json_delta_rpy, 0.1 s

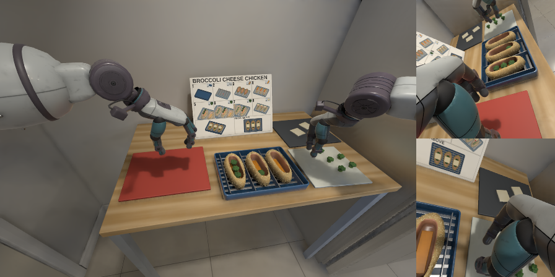R 617 -459 973, -17 8 -98, 91 -38 -19, 14, tips 22 34 153, 23 82 155, 8 54 93. L 639 35 1029, -1 1 -100, -29 96 1, 67, tips 22 -14 153, 30 -101 155, 6 -102 155. Base. Camera 232 -13 1368, 78 -11 -61, -14 -99 0

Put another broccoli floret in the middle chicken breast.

{"right": {"position": {"x": 2.3, "y": -24.3, "z": -2.1}, "rotation": {"roll": -0.6, "pitch": -1.6, "yaw": -2.9}, "grip": 0.11}, "left": {"grip": 0.57}}
